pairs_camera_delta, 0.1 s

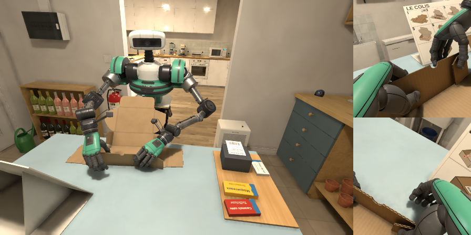R -307 190 714, 28 78 56, 10 56 -82, 60, tips 16 8 124, 21 83 126, 4 83 125, -13 84 122, -28 86 109. L -179 200 747, -64 76 13, 23 3 97, 0, tips 20 -46 122, 21 -60 124, 8 -51 125, -13 -52 122, -27 -55 108. Base. Camera 1341, 4 -90 -43

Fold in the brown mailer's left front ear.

R: position x=-8 y=-7 z=+5 rotation rx=-0.1 ry=+0.0 rz=+0.3 grip=-2 thumb thumb_x=+1 thumb_y=+2 thumb_z=+0 index index_x=+0 index_y=+0 index_z=+0 middle middle_x=+0 middle_y=+0 middle_z=+0 | L: position x=-3 y=+7 z=+6 rotation rx=+0.8 ry=-0.5 rz=+1.0 thumb thumb_x=-8 thumb_y=-26 thumb_z=-15 index index_x=-1 index_y=+16 index_z=-7 middle middle_x=-3 middle_y=+13 middle_z=-8 ring ring_x=+1 ring_y=+0 ring_z=+0 little little_x=+0 little_y=+0 little_z=+0 | base forward=+0 left=+0 turn_left=+0.0
